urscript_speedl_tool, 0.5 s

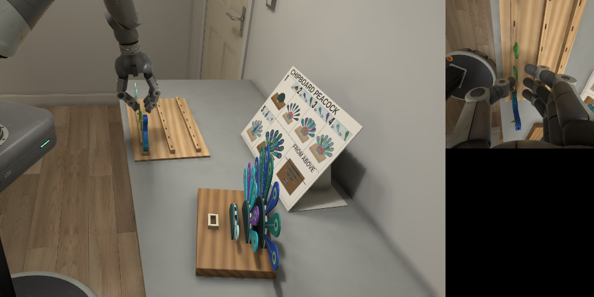R -203 571 1146, 18 98 4, 95 -18 26, 14, tips 0 -20 176, 30 18 178, 0 17 179, -30 17 178. Base. Camera 694, 6 53 85, 99 -11 0

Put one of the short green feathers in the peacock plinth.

speedl(in_tool([0.000, -0.007, 0.026, 0.00, 0.00, 0.00]), a=5)
rq_move(232)
set_thumb([0.000, 0.000, 0.000])
set_index([0.000, 0.000, 0.000])
set_middle([0.000, 0.000, 0.000])
set_ring([0.000, 0.000, 0.000])
set_base([0.000, 0.000, 0.000])
